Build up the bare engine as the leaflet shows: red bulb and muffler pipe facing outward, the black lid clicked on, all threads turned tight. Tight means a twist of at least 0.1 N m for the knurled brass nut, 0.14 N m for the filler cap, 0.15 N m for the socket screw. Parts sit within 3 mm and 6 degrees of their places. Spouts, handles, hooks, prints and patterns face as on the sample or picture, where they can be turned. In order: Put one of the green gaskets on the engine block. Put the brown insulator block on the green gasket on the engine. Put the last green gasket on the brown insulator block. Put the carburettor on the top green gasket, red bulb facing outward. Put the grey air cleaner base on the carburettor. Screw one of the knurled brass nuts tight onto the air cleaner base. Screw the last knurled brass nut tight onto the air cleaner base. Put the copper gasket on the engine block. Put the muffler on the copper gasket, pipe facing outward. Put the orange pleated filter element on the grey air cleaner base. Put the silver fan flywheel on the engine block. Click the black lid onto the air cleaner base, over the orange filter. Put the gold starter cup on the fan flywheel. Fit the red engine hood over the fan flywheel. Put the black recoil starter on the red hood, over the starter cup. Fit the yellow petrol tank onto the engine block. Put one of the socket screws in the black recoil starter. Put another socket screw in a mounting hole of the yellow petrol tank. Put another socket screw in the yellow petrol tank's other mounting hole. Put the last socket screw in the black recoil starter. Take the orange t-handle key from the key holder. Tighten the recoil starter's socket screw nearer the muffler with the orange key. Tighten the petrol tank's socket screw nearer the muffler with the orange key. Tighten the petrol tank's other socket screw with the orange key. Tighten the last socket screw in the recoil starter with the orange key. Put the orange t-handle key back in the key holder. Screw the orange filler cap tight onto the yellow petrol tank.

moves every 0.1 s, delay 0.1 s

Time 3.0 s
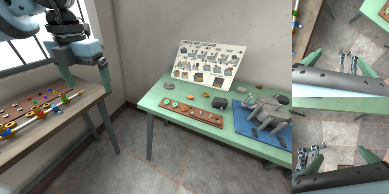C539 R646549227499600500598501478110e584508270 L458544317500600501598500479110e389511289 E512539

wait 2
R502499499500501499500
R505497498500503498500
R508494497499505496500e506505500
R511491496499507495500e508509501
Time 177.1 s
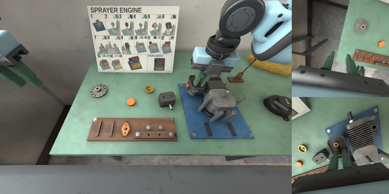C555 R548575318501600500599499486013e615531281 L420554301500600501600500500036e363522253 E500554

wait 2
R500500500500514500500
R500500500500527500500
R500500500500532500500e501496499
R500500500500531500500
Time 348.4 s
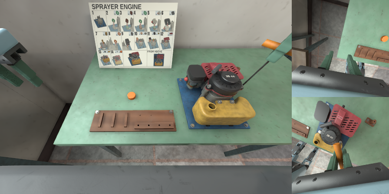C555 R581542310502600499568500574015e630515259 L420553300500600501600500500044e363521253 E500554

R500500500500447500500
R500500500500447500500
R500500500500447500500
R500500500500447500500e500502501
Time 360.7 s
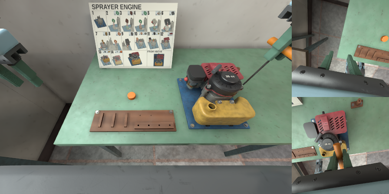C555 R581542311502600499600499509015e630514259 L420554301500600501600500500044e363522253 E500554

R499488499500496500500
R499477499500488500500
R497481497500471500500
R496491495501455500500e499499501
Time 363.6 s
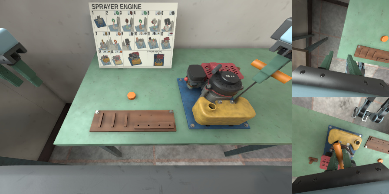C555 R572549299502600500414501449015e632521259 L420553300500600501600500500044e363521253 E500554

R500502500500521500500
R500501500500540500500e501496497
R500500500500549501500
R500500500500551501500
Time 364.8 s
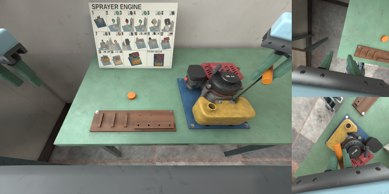C555 R572550299501600500421501561015e633519258 L420554300500600501600500500044e363522253 E500554

R500501500499551500500
R500501500500552500500
R500501500500552500500
R500501500500552500500e501494496
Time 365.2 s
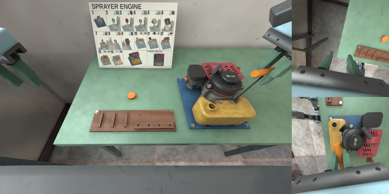C555 R572550299502600500486501599015e632517257 L420553300500600501600500500044e363521253 E500554

R500501500500552500500
R500501500500552500500
R500501500500552500500
R500501500500552500500e501495496
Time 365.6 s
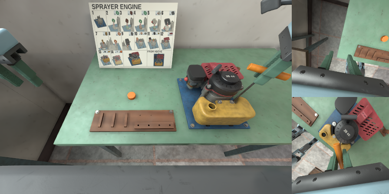C555 R573550299502600499560499580015e632516256 L420553300500600501600500500044e363521253 E500554

R500501500500552501500
R500501500500552501500
R500501500500553500500
R500501500500553500500
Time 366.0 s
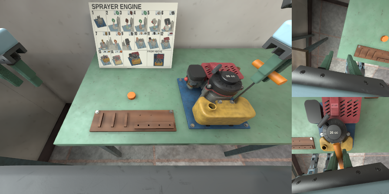C555 R573550299501600499599499513015e632514255 L420553300500600501600500500044e363521253 E500554

R500501500500552500500
R500501500500552500500
R500501500500552500500
R500501500500552500500e501503501
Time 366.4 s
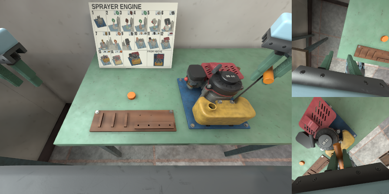C555 R573550299502600499579498439015e632513254 L420553300500600501600500500044e363521253 E500554

R500501500500552500500
R500501500500553500500
R500501500500553500500
R500501500500549500500e500494496
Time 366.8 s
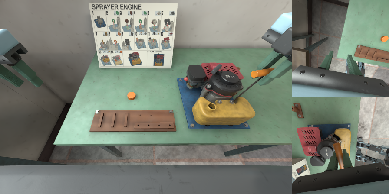C555 R573551299502600499512499401015e632514255 L420554301500600501600500500044e363522253 E500554

R500500500500530501500
hold
R500500500500501500500
R500500500500500500500
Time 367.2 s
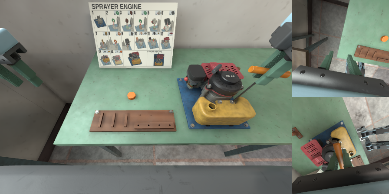C555 R573550299502600499476500403015e632512254 L420553300500600501600500500044e363521253 E500554

hold
R500500500500499500500
R500498500500494500500
R500495500500486500500
R500496500500469500500
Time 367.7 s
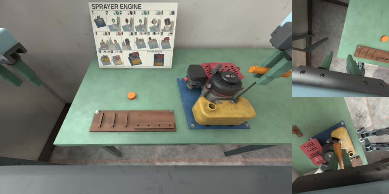C555 R573550299502600499482499402015e632512254 L420553300500600501600500500044e363521253 E500554

R500498500500454500500
R500500500500449500500
R500500500500448500500e500503502
R500500500500447500500
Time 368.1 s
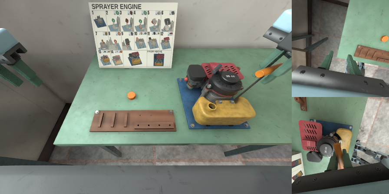C555 R572549299501600499547499412015e632514255 L420553300500600501600500500044e363521253 E500554

R500500500500447500500
R500500500500447500500e500504502
R500500500500446500500
R500500500500446500500
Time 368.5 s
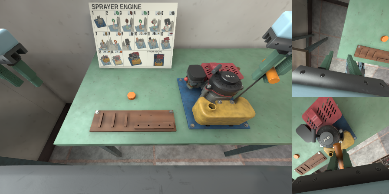C555 R572549299501600500596499473015e632516256 L420554300500600501600500500044e363521253 E500554

R500500500500447499500e500503502
R500500500500447499500
R500500500500447500500
R500500500499447500500
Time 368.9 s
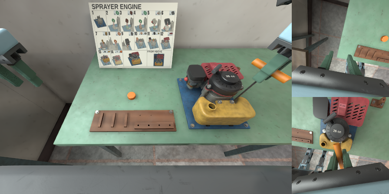C555 R573549299502600500586499551015e632517257 L420553300500600501600500500044e363521253 E500554

R500500500499447500500e499501502
R500500500500446500500
R500499500500446500500
R500500500500447500500
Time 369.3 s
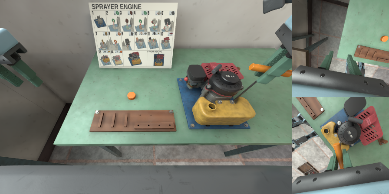C555 R573549299502600499523500597015e632519258 L420553300500600501600500500044e363521253 E500554

R500500500500447500500e500504502
R500500500500447500500
R500500500500447500500
R500501500500446500500e501499498
